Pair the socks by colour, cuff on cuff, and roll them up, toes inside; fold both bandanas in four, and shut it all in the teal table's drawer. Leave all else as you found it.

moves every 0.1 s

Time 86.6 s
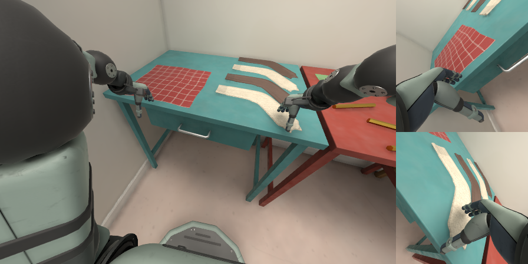C548 R574578335501600499518500598081t513490603i518589604m503590605r489590602e599524250 L452575351500600500482500402081t513510603i518411604m503411605r489410602e471509267 E510548

R499499499 L499500499
E490498
E466494
L500499499 E433487
E401481
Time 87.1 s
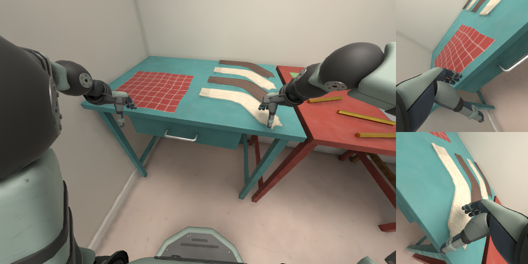C546 R555579345501600499501501600081t513490603i518589604m503590605r489590602e594524267 L432576340501600499499499400081t513510603i518411604m503411605r489410602e466510261 E500546

E378476
E369475
E377476
E401481
E437488
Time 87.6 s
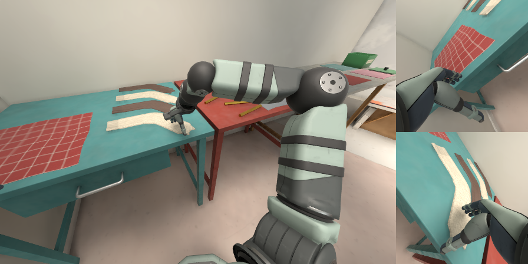C539 R476581355501600500442501581081t513490603i518589604m503590605r489590602e554527314 L380578278501600500558500419081t513510603i518411604m503411605r489410602e454512234 E464539

hold
hold
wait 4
L500500499
R500500499
Re499496503 Le497495503
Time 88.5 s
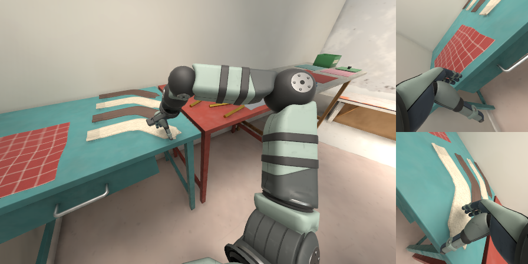C538 R467582353501600500436501577081t513490603i518589604m503590605r489590602e548527318 L377579269501600500564500423081t513510603i518411604m503411605r489410602e454513230 E460538

Re500492505 L500500499e496490505
R501500500e500491506 Le496488507
R501500500e500491505 Le496489506
Re499492504 L500499499e496490505
R500499499 Le497494504
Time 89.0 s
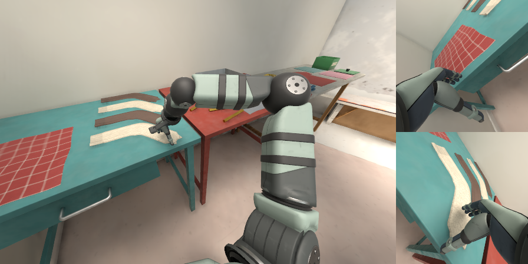C538 R467589353501600500436501577081t513490603i518589604m503590605r489590602e548530320 L377586269501600500564500423081t513510603i518411604m503411605r489410602e452514233 E460538

hold
hold
hold
hold
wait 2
L501498499
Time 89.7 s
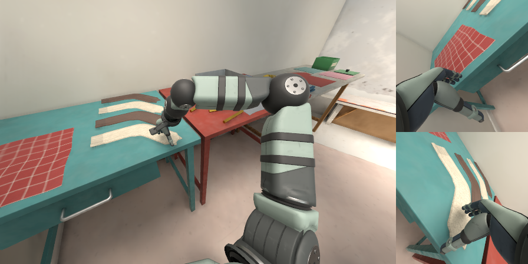C538 R467590353501600500436501577081t513490603i518589604m503590605r489590602e548530320 L377587269501600500564500423081t513510603i518411604m503411605r489410602e452514233 E460538

R500500499 L501497499
Re499498502 L500496499e499496501
Re499496503 L500494499e498494501
Re499495503 L500493499e498493501
Re498495503 L500492499e499492501
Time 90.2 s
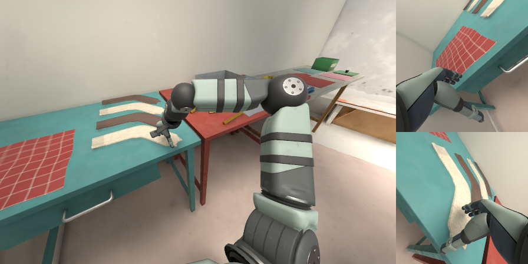C538 R467592353501600500436501577081t513490603i518589604m503590605r489590602e548531321 L377587269501600500564500423081t513510603i518411604m503411605r489410602e452514233 E460538

Re498494504 L500491499e499491501
Re498494504 L500489499e499490501
Re498493504 L500488499e499489501
Re498492505 L500486499e499487501
Re497491506 L501485499e499485501
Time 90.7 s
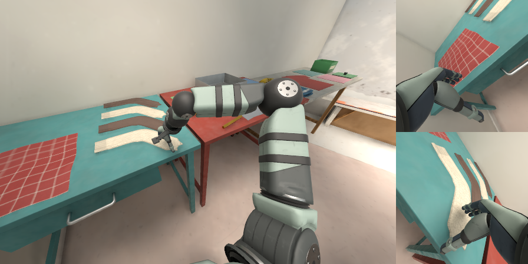C538 R467599353501600500436501577081t513490603i518589604m503590605r489590602e548534323 L377587269501600500564500423081t513510603i518411604m503411605r489410602e452515233 E460538

Re497491506 L501485499e499485501
R500500499e497490505 L500484499e499484501
Re496489506 L500482499e499483500
R500500499e496489506 L500481498e499482500
Re496489506 L500481498e499481501
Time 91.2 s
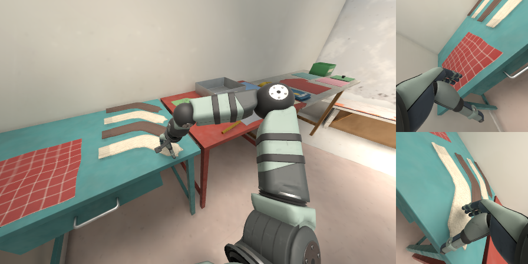C538 R467609353501600500436501577081t513490603i518589604m503590605r489590602e546538326 L377587269501600500564500423081t513510603i518411604m503411605r489410602e452515233 E460538

Re495489507 L500480499e499481501
R500500500e495489507 L500479499e499480501
Re495488506 L500478499e499480501
Re495489506 L500478499e499480500
Re495490506 L501478499e500480500
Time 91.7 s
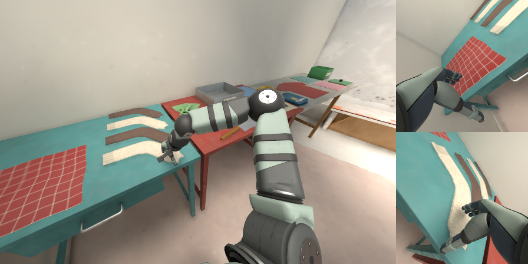C538 R467620353501600500436501577081t513490603i518589604m503590605r489590602e544542329 L377586269501600500564500423081t513510603i518411604m503411605r489410602e452515233 E460538

Re494490506 L501477499e500480500
Re494489506 L500477499e499480500
Re494489506 L500477499e499480500
Re494490506 L500479498e499480500
Re493491506 L500479498e499480501
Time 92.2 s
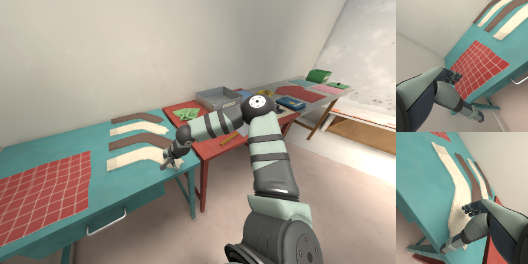C538 R467631353501600500436501577081t513490603i518589604m503590605r489590602e542547332 L377585269501600500564500423081t513510603i518411604m503411605r489410602e453515232 E460538

Re493491506 L500480499e498480501
R500499500e493491505 L501479499e499480501
Re493491505 L501480499e499480501
Re493492505 L500480498e499480501
Re493492505 L500479498e498480501
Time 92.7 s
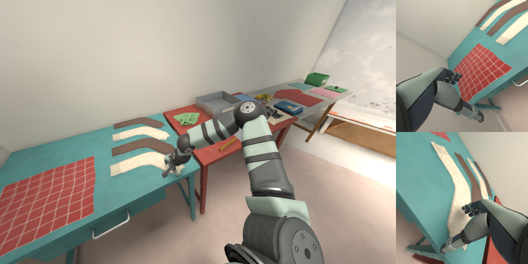C538 R467643353501600500436501577081t513490603i518589604m503590605r489590602e539553335 L377585269501600500564500423081t513510603i518411604m503411605r489410602e453515232 E460538

R500499499501500500500e493492505 L500478499e499480501
Re493492504 L500479499e499480501
Re493492504 L500480499e498480501
Re493492504 L500480499e498480501
Re493493504 L501481498e498480501
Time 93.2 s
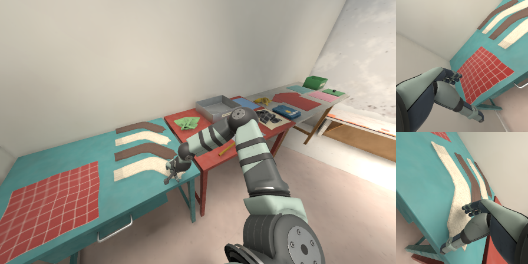C538 R468654353501600500436500577081t513490603i518589604m503590605r489590602e536560337 L377585269501600500564500423081t513510603i518411604m503411605r489410602e453515232 E460538

Re493493503 L501481498e498480502
Re493493503 L500482499e498480503
Re493493503 L500483499e497482503
Re494495502 L500484499e498484502
R500499499e495496502 L500485499e498486501
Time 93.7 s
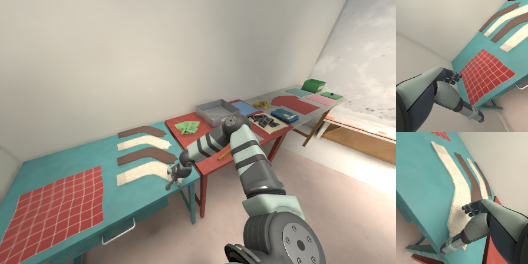C538 R468665353501600500436500577081t513490603i518589604m503590605r489590602e533566338 L377587269501600500564499423081t513510603i518411604m503411605r489410602e452515233 E460538

Re495496501 L500486498e499488500
Re496496501 L500488498e499489500
Re496497501 L500489499e499490501
Re496497501 L501490499e499491501
Re497498500 L501491499e499493501
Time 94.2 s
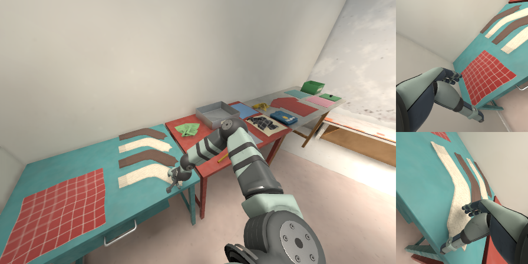C538 R468670353501600500436500577081t513490603i518589604m503590605r489590602e531570339 L377587269501600500564500423081t513510603i518411604m503411605r489410602e452514233 E460538

L500493498e498494501
L500494498e498495501
R500498499 L500496499
L500497499
hold
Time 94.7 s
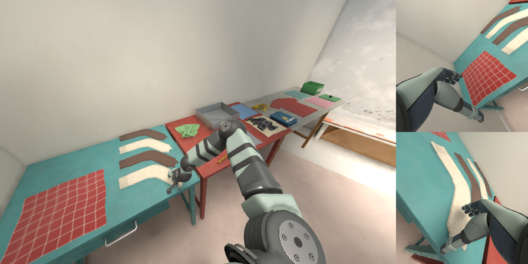C538 R468672353501600500436500577081t513490603i518589604m503590605r489590602e530571339 L377587269501600500564499423081t513510603i518411604m503411605r489410602e452514233 E460538

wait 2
E496499
E477493
E446485
E412475
E386468
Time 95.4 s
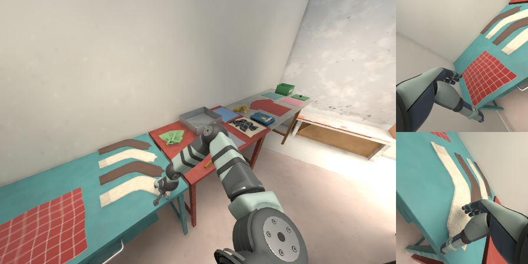C535 R445673344501600500423500564081t513490603i518589604m503590605r489590602e510572342 L371588245501600500577500436081t513510603i518411604m503411605r489410602e452515223 E449535

E375465
E382467
E405473
E440483
hold
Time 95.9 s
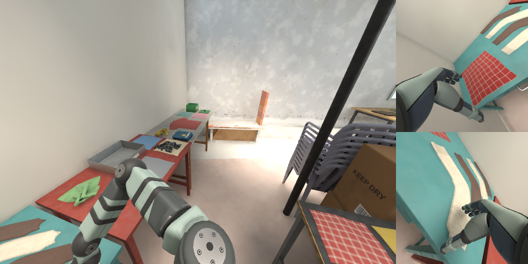C526 R393676298500600501401500514081t513490603i518589604m503590605r489590602e448576330 L382591175501600501599500486081t513510603i518411604m503411605r489410602e462519199 E418526

hold
hold
hold
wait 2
E500501
E500516
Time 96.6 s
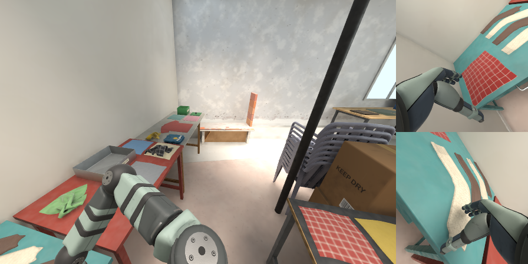C525 R388677290500600501400500507081t513490603i518589604m503590605r489590602e442576326 L385591167501600501600500492081t513510603i518411604m503411605r489410602e464519196 E414525

E500545
E500575
E500592
E500586
E500560
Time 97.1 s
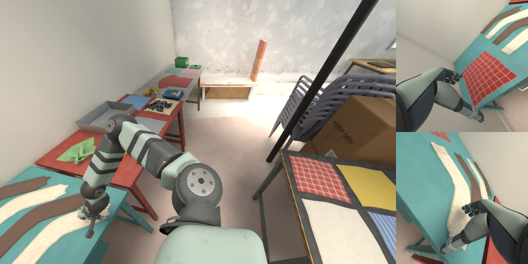C546 R388669293500600501400500507081t513490603i518589604m503590605r489590602e442568329 L385584170501600501600500492081t513510603i518411604m503411605r489410602e464511199 E414546

hold
hold
hold
hold
hold
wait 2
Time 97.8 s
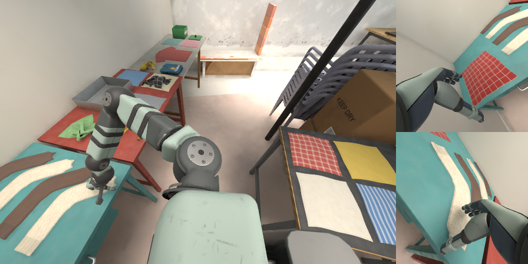C552 R388667294500600501400500507081t513490603i518589604m503590605r489590602e442566330 L385582171501600501600500492081t513510603i518411604m503411605r489410602e464509200 E414552

E507500
E521500
E541499
E564499
E586498
